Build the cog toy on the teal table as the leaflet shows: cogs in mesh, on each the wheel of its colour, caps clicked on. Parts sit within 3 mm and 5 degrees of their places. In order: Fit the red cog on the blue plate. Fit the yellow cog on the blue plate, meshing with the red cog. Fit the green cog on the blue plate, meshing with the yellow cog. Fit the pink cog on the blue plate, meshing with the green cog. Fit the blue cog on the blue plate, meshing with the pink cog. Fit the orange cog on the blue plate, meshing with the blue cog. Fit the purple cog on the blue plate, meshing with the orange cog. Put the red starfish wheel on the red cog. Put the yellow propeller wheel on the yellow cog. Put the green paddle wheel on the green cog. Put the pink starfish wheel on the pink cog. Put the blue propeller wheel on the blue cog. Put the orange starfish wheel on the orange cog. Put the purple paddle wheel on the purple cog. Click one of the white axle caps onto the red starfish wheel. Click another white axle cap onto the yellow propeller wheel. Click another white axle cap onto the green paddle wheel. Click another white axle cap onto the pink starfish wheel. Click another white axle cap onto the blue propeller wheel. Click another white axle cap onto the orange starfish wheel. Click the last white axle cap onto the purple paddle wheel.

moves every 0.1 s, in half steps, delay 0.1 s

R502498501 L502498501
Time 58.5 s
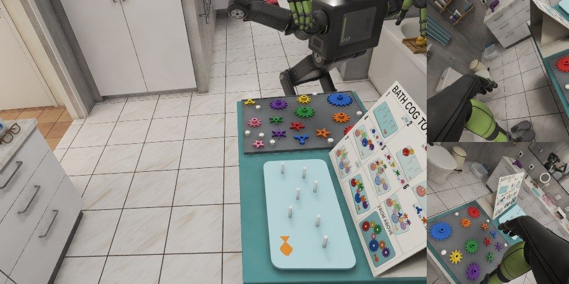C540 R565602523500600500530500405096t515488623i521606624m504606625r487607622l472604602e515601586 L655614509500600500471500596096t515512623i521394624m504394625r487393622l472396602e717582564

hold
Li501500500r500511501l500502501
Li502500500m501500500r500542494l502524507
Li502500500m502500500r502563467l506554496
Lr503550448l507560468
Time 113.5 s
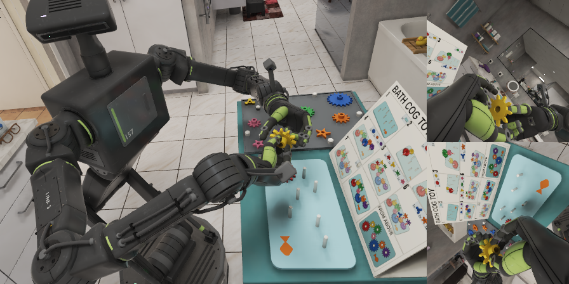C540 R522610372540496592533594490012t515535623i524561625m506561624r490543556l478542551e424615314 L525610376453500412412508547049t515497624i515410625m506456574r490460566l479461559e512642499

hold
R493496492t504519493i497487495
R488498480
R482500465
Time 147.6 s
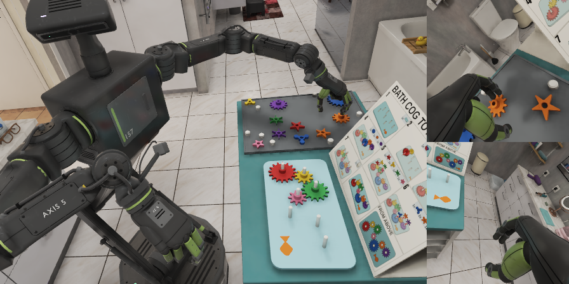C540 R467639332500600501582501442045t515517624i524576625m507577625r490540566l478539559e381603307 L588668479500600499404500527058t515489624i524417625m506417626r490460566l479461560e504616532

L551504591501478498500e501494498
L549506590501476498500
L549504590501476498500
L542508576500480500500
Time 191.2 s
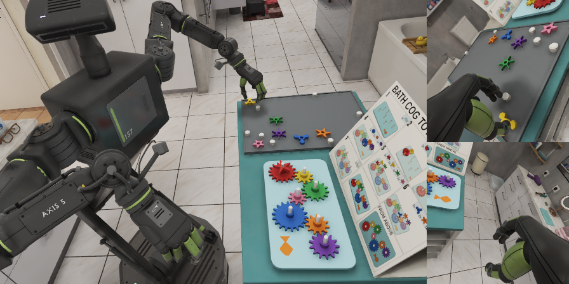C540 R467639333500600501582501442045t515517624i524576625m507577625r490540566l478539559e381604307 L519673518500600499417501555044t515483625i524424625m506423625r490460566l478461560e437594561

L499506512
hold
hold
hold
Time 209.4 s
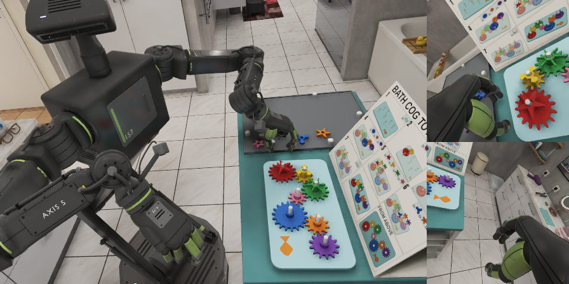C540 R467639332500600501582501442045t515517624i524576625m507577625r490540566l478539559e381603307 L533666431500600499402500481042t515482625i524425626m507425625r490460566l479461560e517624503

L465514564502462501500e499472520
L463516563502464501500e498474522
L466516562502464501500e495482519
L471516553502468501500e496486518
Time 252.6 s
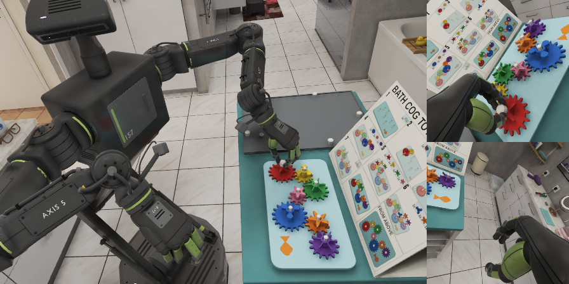C540 R467639332500600501582501442045t515517624i524576625m507577625r490540566l478539559e381604307 L533667416501600500415501553010t514468624i524442625m506443625r490458556l478458551e518606506

L500506503t504468485i496518492m499515493
L500512503l501500500
L500514503
L502518504t505469486
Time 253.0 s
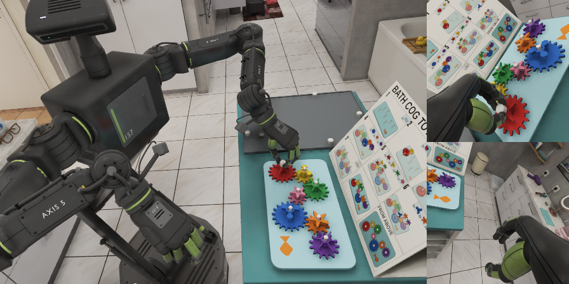C540 R467639332500600501582501442045t515517624i524576625m507577625r490540566l478539559e381604307 L533668416501600499415501553008t514466623i525443625m504444624r490457556l478458551e518607506

Lt505470487
L502514501
L502502501t504472488i495517493m502511494
L502492501
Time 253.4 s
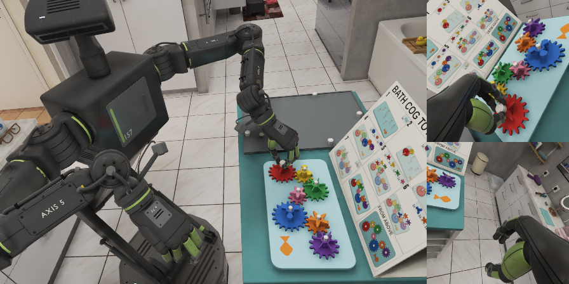C540 R466639332500600501582500442045t515517624i524576625m507577625r490540566l478539559e382604307 L533668416501600499415501553006t514466623i525443625m503445624r490457556l478458551e518607506

L502492501
Lt503474489m501510495
L500492500t502475490i496517493m501509495
Lt502476491m501509496
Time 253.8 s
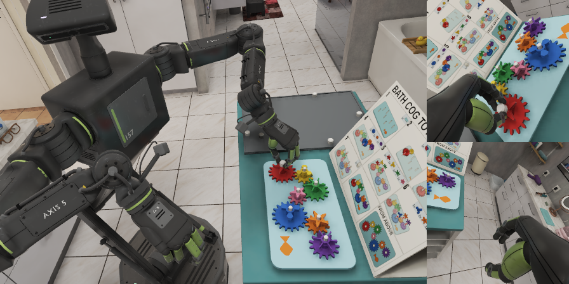C540 R467640332500600501582501442045t515517624i524576625m507577625r490540566l478539559e382604307 L533668417500600500415500553008t515466623i525441626m505445625r490457556l478458551e518607506

Lt501482494i497512495m500506497
L498496499t500494498i498504499m499502499
L498498499t500501500i499499500m499499500
Lt500502500i500496500m500497500
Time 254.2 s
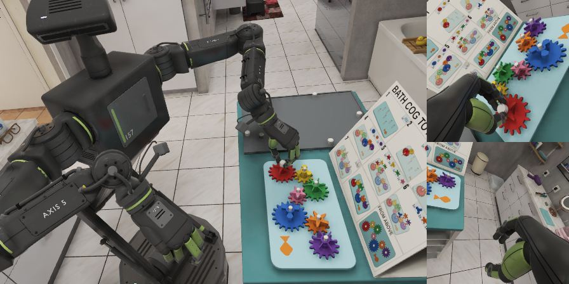C540 R467639332500600501582501442045t515517624i524576625m507577625r490540566l478539559e381604307 L533668417500600500415500553010t515468624i525442626m506444625r490457556l478458551e518607506

Lt501504500i500494500m500495500
Lt501515499i500482499m500481499r500501502l500501501
L499498502t500523500i499480500m500476500r501503504l501502505
L500490503t500515500m501482500r500502506l500501504
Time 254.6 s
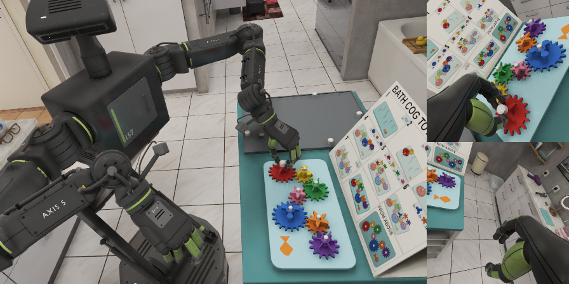C540 R467639332500600501582501442045t515517624i524576625m507577625r490540566l478539559e381604307 L533668416500600500415501553025t516474624i525433626m505436625r490457557l478459551e518607506

L505482507500496500500t500506500r500501503l500501503
L521484519500488500500r500500502l500500502e497486510
L542490531500482500500r500500502
L562496544500474500500l500500502
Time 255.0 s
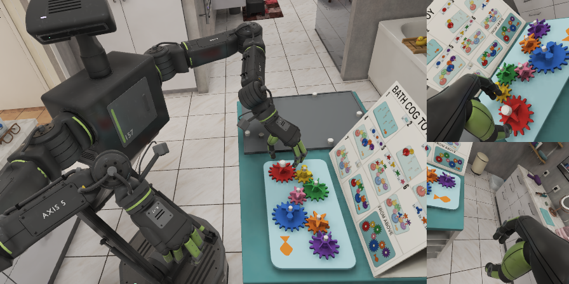C540 R467639332500600501582501442045t515517624i524576625m507577625r490540566l478539559e381604307 L535665418500600500413500550056t515489624i524418626m506418625r490460562l478460556e518605507

L572500554500468500500r500500502
L577502558500464500500r500500502l500500502
L581504559500464500500r500500502l501500501e494498513
L579504558500464500500l501500501
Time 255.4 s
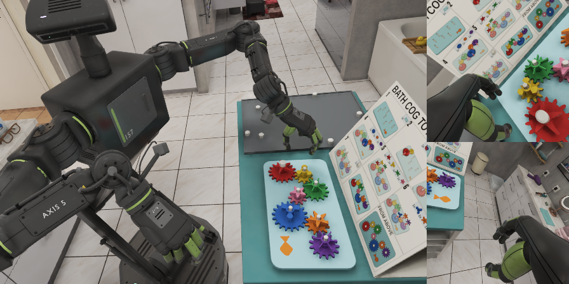C540 R467639332500600501582501442045t515517624i524576625m507577625r490540566l478539559e381603307 L550665429500600500404500529056t515489624i524418626m506418625r490460565l478460558e516606512

L579504558501464498500
L578508556501466498500l500501501
L575514554500466500500
L561520546500472500500
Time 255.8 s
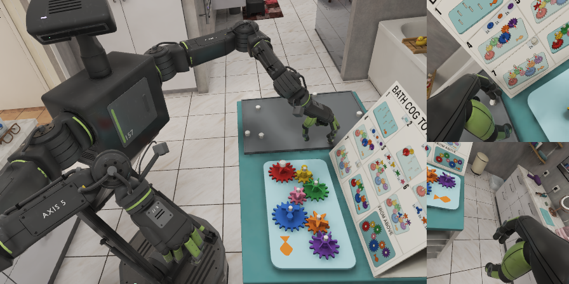C540 R467639332500600501582501442045t515517624i524576625m507577625r490540566l478539559e381604307 L568667441500600500400500503056t515489624i524418626m506418625r490460566l479461559e515606513

L547526534501478498500
L527524521501486498500e504506488
L511518509e503500492
L502508501
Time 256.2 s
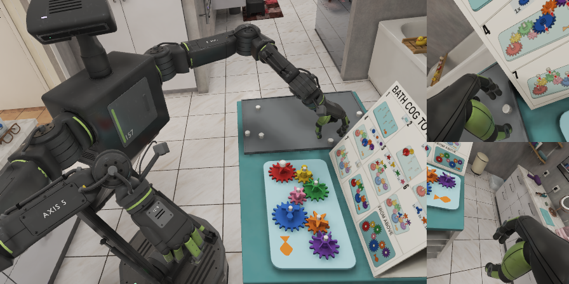C540 R467639332500600501582501442045t515517624i524576625m507577625r490540566l478539559e381603307 L578673449499600500401499486056t515489624i524418626m506418625r490460566l478461560e516609511

hold
hold
L499498502
L499500502t500493500i500505499m500506500
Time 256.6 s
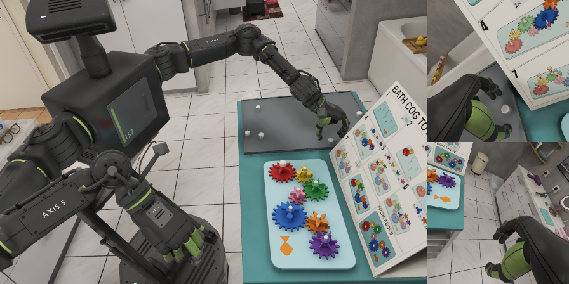C540 R467639332500600501582501442045t515517624i524576625m507577625r490540566l478539559e381603307 L579674449499600500401499486056t515489624i524418626m506418625r490460566l478461560e516609511

L500512500t500487500i500511499m500512500
L498524499i500512500m500512500
L498522499t500490500i500511500m500512500
L497510500t500491500i500511500m500512500
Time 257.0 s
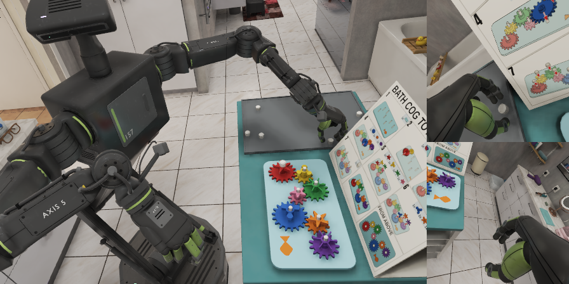C540 R467639332500600501582501442045t515517624i524576625m507577625r490540566l478539559e381603307 L579678449499600500401499486032t515477624i524429625m506430625r490460566l478461560e517610510

L499502502t500492500i500511500m500510500
Lt500492500i500504500m500505500
L499498502t499498500i500504500m500502500
L497496500t500500499i500502499
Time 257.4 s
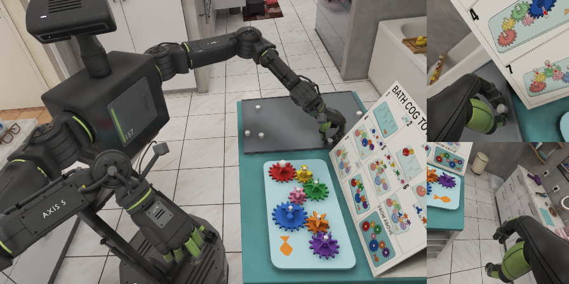C540 R467639332500600501582501442045t515517624i524576625m507577625r490540566l478539559e381603307 L579679449499600500401499486014t515469624i524439625m506440625r490460566l478461560e517611510

L497488500t501495498i499505499m500505498r500500498l501499498
L497476498t502487496i499506498m500507497r500500497
L489458489498506499500t502486496i499506498r500500497l501500497
L477446471498514499500t501486496i499508498m499506498r500500497l501500497
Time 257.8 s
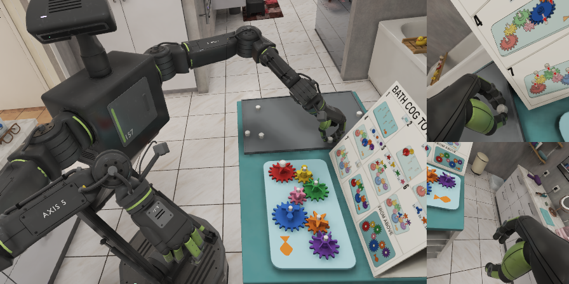C540 R467639332500600501582501442045t515517624i524576625m507577625r490540566l478539559e381603307 L578675448499600500401499486011t516468624i524441625m507442625r490460564l479460558e517610510

L458446449500524500500m499507497r500500497
L445454431500532500500r500500497l500500498e505480484
L438466420500538500500i498508497r500500497l500500498e506480479
L436476419500538500500e507484475
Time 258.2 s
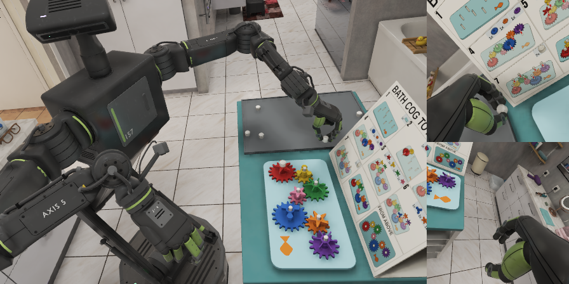C540 R467639332500600501582501442045t515517624i524576625m507577625r490540566l478539559e381603307 L569665436500600500400500506011t515468624i524441626m506443625r490460560l479461555e517606509

L435482421500538500500r500499497l500499498
L438482423500536500500
L445486434499532502500
L455492447499526502500m500506498r500499499l500499499
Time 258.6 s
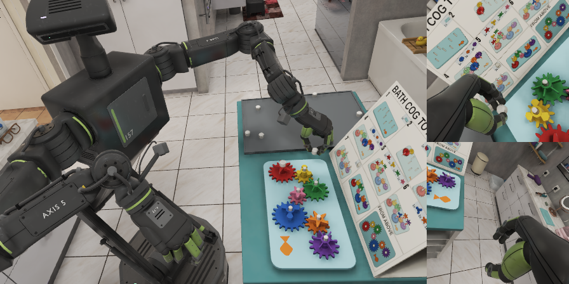C540 R467639332500600501582501442045t515517624i524576625m507577625r490540566l478539559e381604307 L556661418501600500406500533011t515468624i524441625m506443625r490459557l479460552e519604503

L470500464499518502500
L482504478498512499500
Lm500506497r499499499l500499499
L497498500
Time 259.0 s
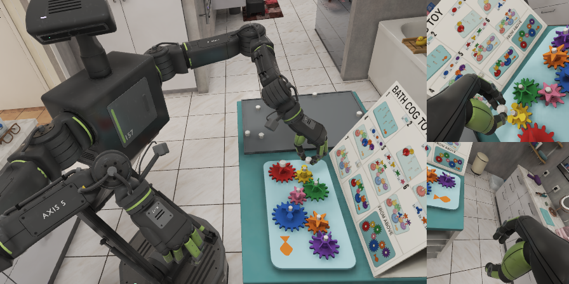C540 R467639332500600501582501442045t515517624i524576625m507577625r490540566l478539559e381604307 L551662411501600500410501545011t515468624i524441625m506443625r490458557l478459552e520604499

hold
hold
L494498501
L490500497
L488506496e501496488
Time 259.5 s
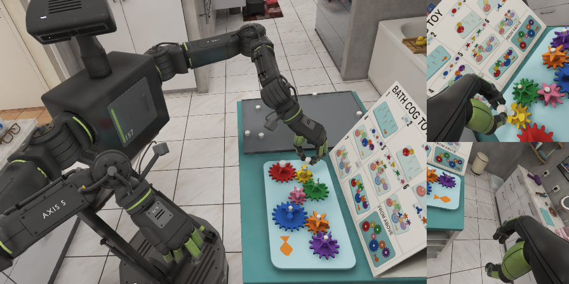C540 R467639332500600501582501442045t515517624i524576625m507577625r490540566l478539559e381604307 L551662411501600499410501544011t515468624i524442625m506443625r490458556l478458551e520604499

L487512497
L490516500
L496518502
L500516503
